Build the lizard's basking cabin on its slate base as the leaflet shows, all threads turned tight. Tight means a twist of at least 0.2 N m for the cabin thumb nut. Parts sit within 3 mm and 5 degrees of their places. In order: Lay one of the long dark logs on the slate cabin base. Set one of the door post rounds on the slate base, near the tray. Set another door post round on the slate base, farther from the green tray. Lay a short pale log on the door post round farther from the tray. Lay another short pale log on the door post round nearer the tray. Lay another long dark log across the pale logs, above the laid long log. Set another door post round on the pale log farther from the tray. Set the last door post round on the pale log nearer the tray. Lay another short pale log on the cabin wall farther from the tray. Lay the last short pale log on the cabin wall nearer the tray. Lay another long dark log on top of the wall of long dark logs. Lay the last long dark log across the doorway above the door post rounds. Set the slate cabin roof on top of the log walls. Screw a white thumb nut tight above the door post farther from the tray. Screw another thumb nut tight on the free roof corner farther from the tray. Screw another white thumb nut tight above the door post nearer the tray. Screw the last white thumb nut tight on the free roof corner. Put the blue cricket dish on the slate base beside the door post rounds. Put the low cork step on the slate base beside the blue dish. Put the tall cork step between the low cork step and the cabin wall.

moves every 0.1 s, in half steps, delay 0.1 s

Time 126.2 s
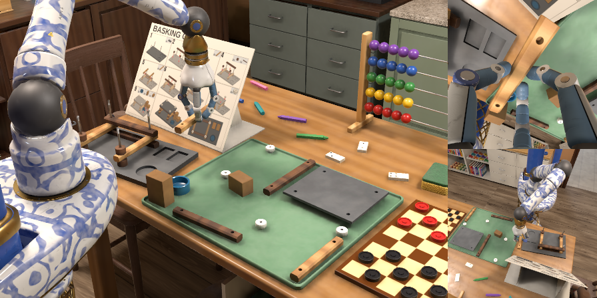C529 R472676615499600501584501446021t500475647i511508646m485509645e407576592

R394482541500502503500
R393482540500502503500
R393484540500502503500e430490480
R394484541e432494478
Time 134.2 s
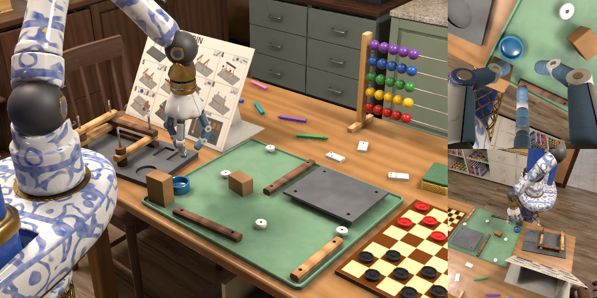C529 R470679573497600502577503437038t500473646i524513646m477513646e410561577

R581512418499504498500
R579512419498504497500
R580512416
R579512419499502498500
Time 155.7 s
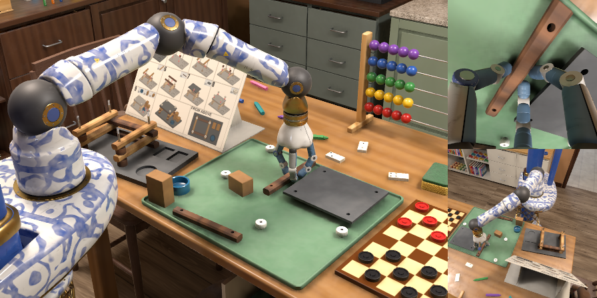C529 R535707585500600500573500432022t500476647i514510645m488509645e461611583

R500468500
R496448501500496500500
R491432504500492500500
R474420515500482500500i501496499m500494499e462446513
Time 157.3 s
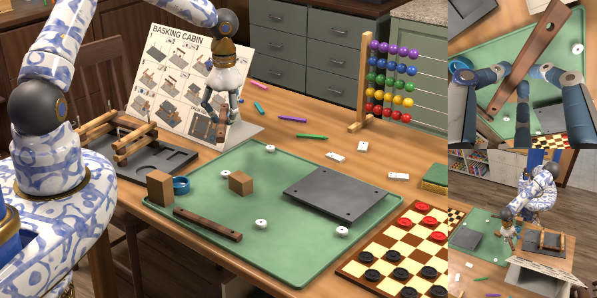C529 R490676609499600500600501498022t500475647i515509645m488508646e422576589

R422488543500462503500e450482497
R422486543500462503500
R421486544500464503500
R421486544500464503500
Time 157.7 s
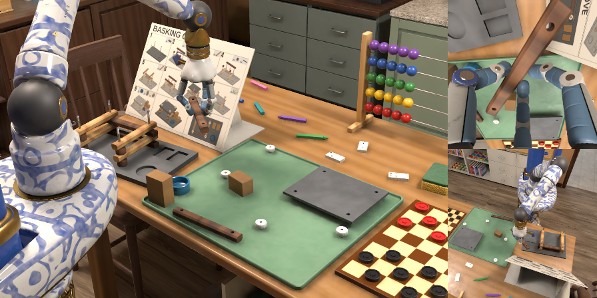C529 R474674618498600499597502525022t500475647i515509645m488508646e411571588

R421486544498462501500
R417486546498462501500
R416486547498462501500
R411486548500464503500e458496494
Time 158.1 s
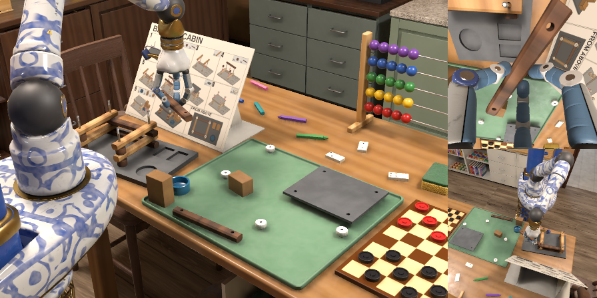C529 R457671627498600498587503550022t500475647i515509645m488508646e402568585

R408484551500464503500e456500495
R406488552498464501500
R406492552498466501500
R416506545500472503500
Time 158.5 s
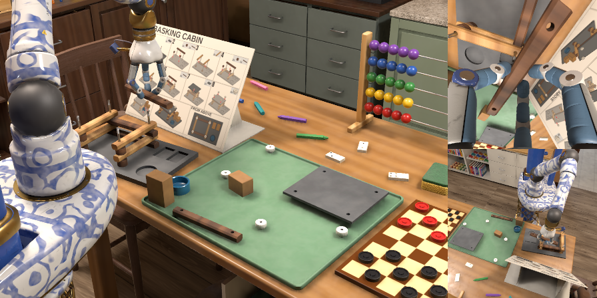C529 R435668639498600496568504573022t500475647i515509645m488508646e391568584

R431520538501478502500
R461532524500486500500
R484534509500492500500
R497522500
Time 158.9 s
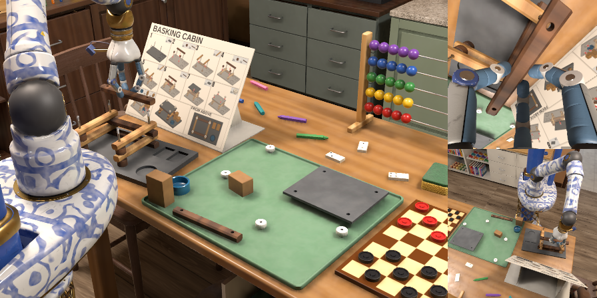C529 R423673646499600495557505582022t500475647i515509645m488508646e388571587

R500508497
hold
hold
hold
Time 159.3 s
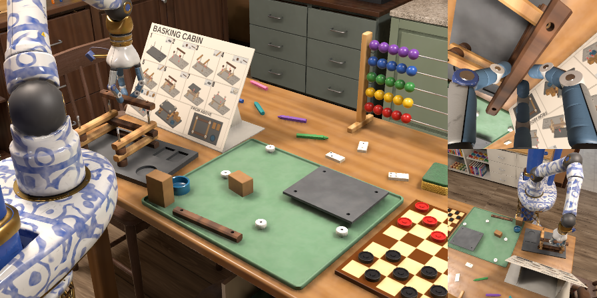C529 R423674646498600496556504583022t500475647i515509645m488508646e388571587

R500504500500502497500
R501510502499502496500
R500512503
R500510500
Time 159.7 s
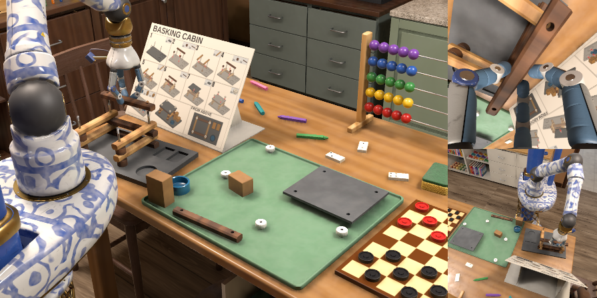C529 R423676646500600495557504582022t500475647i515509645m488508646e388572588

R500506500
R500506500
R500508500
R502508499
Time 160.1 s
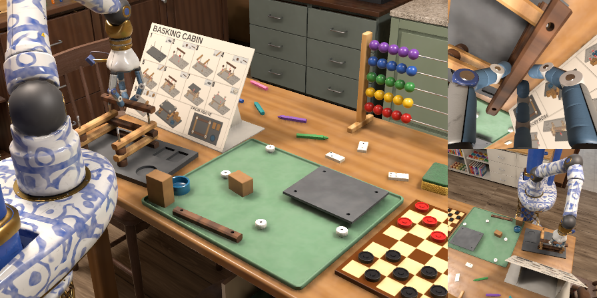C529 R423678646500600495557504582022t500475647i515509645m488508646e387573589

R502506499
R500502500
hold
hold
R500504500502500496500
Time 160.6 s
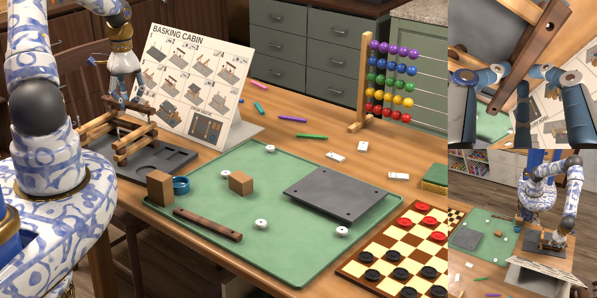C529 R423679646500600496557504582022t500475647i515509645m488508646e388573589

R499510498
R499512498503502498500
R502510499
R503508500500500500500
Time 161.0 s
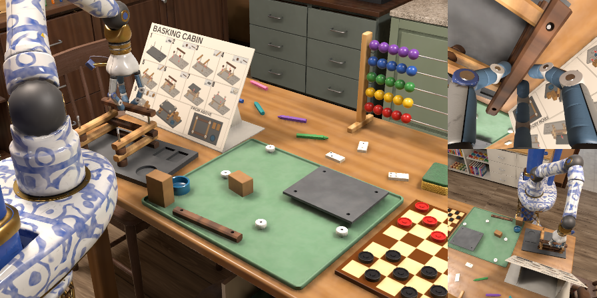C529 R423681646502600497558501582022t500475647i515509645m488508646e387574589

R500508500i496498498m504496497
hold
R500500500
hold
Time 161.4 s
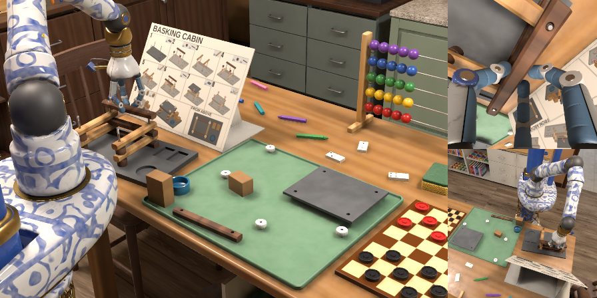C529 R423682646502600497557502582021t500475647i514509645m489509645e387574590

Ri499497499m502496498
R500502500e492504503
R500512500
R500522500
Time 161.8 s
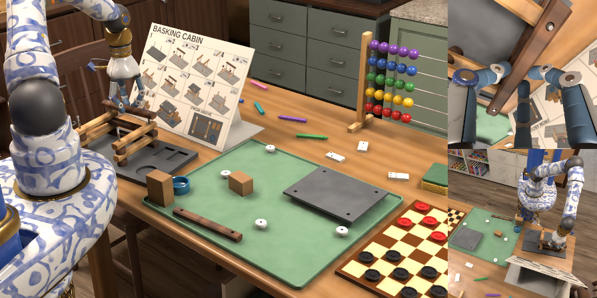C529 R423682646502600497557502582021t500475647i513509644m489509645e386575590

R502524499
R500518500t500505498m501496499
R500510500t500502500i500499500m500499500
Rt500499500i501500500m499500500
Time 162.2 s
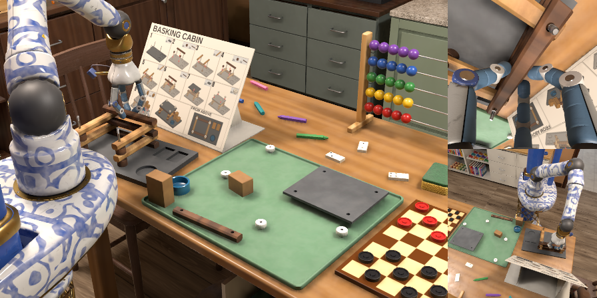C529 R423687646502600497557502582021t500475647i513509644m489509645e386577592

R500502500t500499500i502501500m499501500
Rt500498500i503501500m498501500
Rt500498499i503501500m497501500
Rt500495500i507503501m492503501
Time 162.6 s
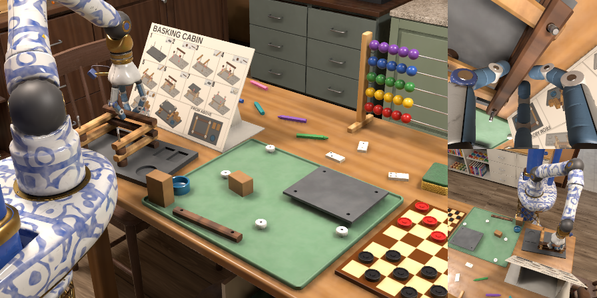C529 R423687646502600497557502582025t500473647i515510644m488510645e386577592

Ri508504502m489505502
Rt500499500i508504502m490504502
Rm493502501
Ri504501501
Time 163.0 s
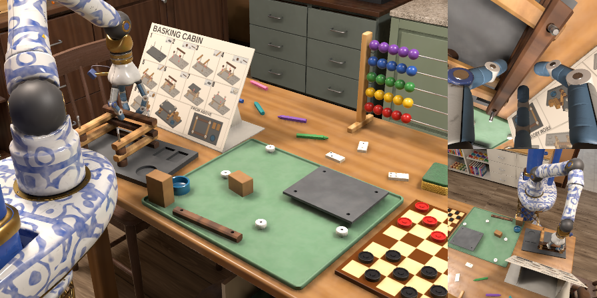C529 R423687646502600497557501582041t500469647i523514646m477514646e386577592

hold
Rm499501500
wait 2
R500482500m499500500
R500464500500502500500t500503500i498499500m502498500
